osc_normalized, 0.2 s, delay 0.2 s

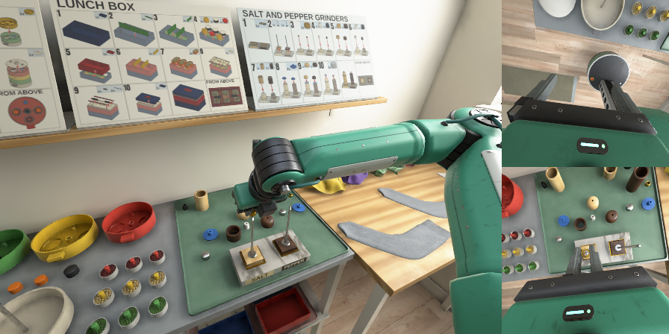R 501 -183 217, 49 0 -87, 1 -100 0, 16. L 335 383 335, 0 0 -100, 0 -100 0, 110. Base. Head -22 30. Camera 138 -33 567, 80 -32 -50, -37 -93 0

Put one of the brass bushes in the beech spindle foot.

[-0.002, -0.001, -0.085, 0.000, 0.000, 0.000, 1.00, 0.000, 0.000, 0.000, 0.000, 0.000, 0.000, -1.00, 0.000, 0.000, 0.000, 0.000, 0.000]
